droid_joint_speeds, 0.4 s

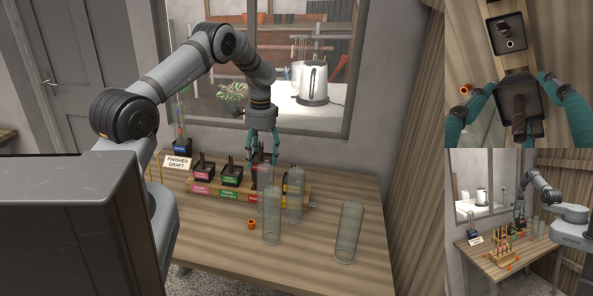R joints -2 39 63 68 -15 56 23, 594 -275 154, 0 0 -100, 97 26 0, 82. Torso joints 885. Base. Camera -339 -234 723, 87 8 -48, 6 -100 -5

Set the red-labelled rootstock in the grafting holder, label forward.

[0.01, -0.01, 0.05, -0.02, 0.01, -0.03, 0.02, 0.39, 0.000, 0.000, 0.000, 0.000]
